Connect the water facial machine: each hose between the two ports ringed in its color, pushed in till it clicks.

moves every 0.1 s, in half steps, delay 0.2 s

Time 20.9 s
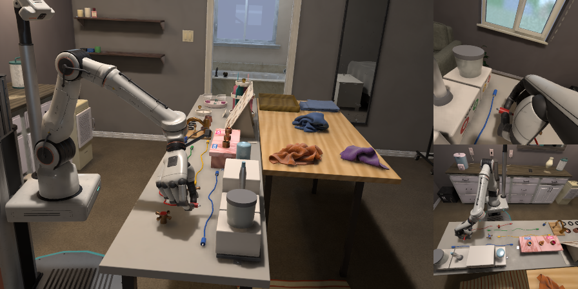C519 R488648520534594493481499402000t524551654i526579656m509564589r486561580l469560572e378545582

R500498500
Rt503512494i502490495r499501499
Rt502508497i501494498m500500499
hold
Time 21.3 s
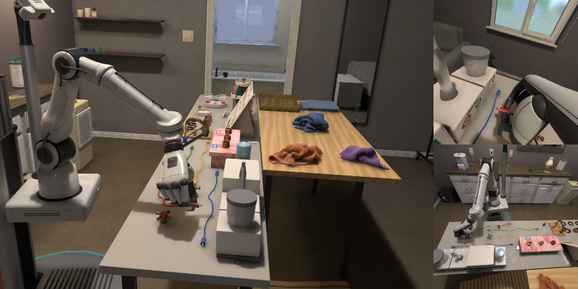C519 R489648520535594495487500401000t524551654i526579656m509564589r486561579l469560572e377544582

R501502506
R506508517t502508496m500500501
R512516531
R517520542
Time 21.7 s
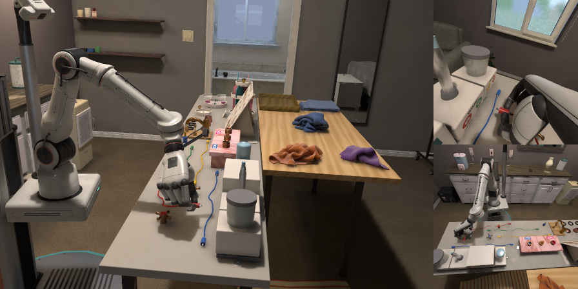C519 R489649522535594495487500401000t525550655i526580657m509564588r485562579l469560572e377544583

R517520540
R514514531
R506508517t501509496i502491496
R501502508t501508497i502493496
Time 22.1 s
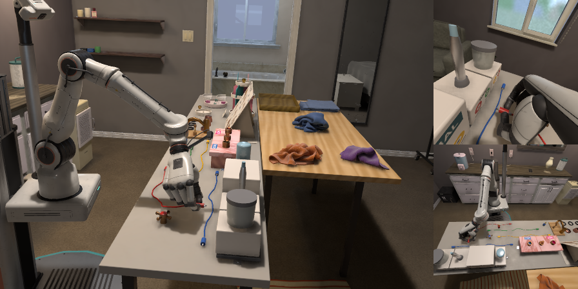C519 R493653529535594494486499401000t525550654i526580657m509564589r485562579l469560572e381546584

hold
hold
R500498500
R510496501502504500500
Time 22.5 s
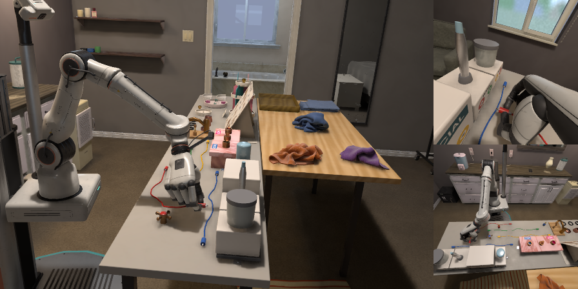C519 R493653530535594495487499401000t525551654i527580657m509564589r485562579l469560572e382546584

R522496501502508500500
R534496500500510500500
R538498501500510500500t501509496i501490495
R532498500t501510496i501489494
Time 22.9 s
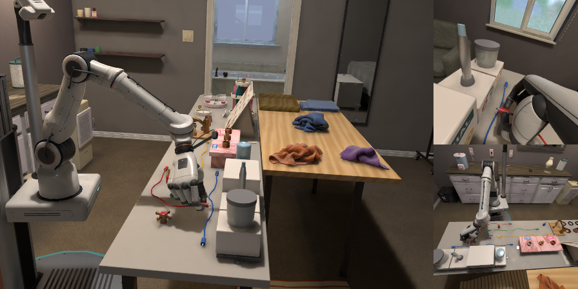C519 R498653530534594494482500402000t525551654i527580657m509564589r485562579l469560572e386548584

R520498500t501512495i502487493
R512498499t502513494i503486492
R506498499t501509496i502490495m500500499
R504498498498500498500t501507497i501493496
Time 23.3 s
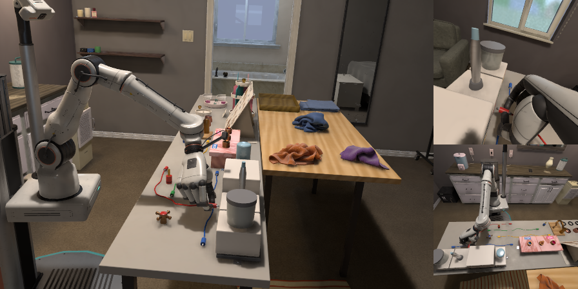C519 R504653530534594493479500402000t525551654i527580657m509564589r485562579l469560572e392550583

R502498498
R502500498
R502500498i501492496m500500501
R504500500500502500500i501491495
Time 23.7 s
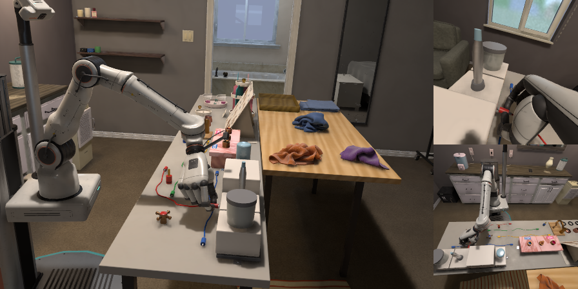C519 R504653530535593492479499402000t525551654i526580657m509564588r485562579l469560572e392550583

R506496501500504500500t502509496i502490494
R504496502500504500500t502511495i502488493
R504498500t502513495i502487493
Rt503514494i503486492
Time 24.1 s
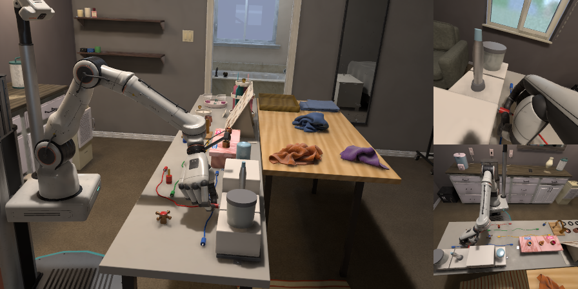C519 R505653530534593491477499403000t524551654i526580657m509564589r485562579l469560572e393551583

Rt503516493i503484491
hold
R506498499500502500500
R508498499
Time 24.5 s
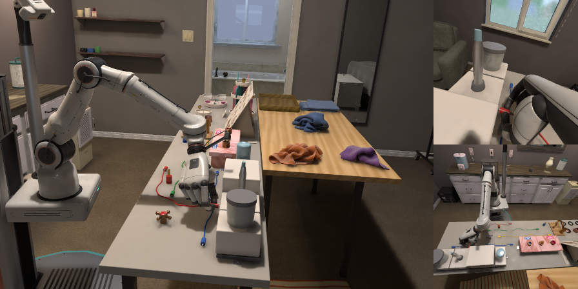C519 R505653530534593491477499403000t524551654i526580657m509564589r485562579l469560572e393551583

R512498499500502500500
R512496497500504500500
R512496499
R514496498500502500500
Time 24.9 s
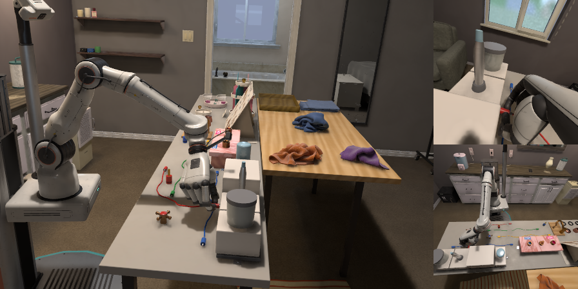C519 R506653530534593490474500403000t522551654i526579656m509564589r485562579l469560572e395552583

R516496498500502500500
R514498498500504502500
hold
hold
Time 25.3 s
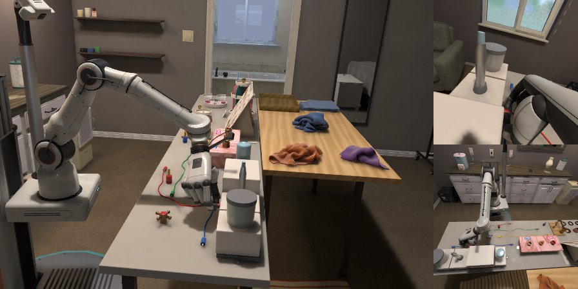C519 R507653530534594490472500404000t521551654i526580656m509564589r485562579l469560572e397553583

R506498499
R500500500
R496500500
R494500499500500500500
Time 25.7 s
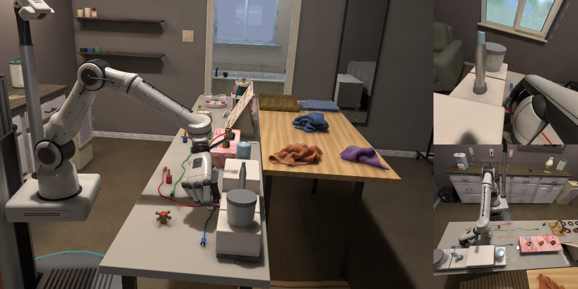C519 R507653530534593490472500404000t522551655i526579656m509564589r485562579l469560572e396553583

R494500499
hold
hold
hold
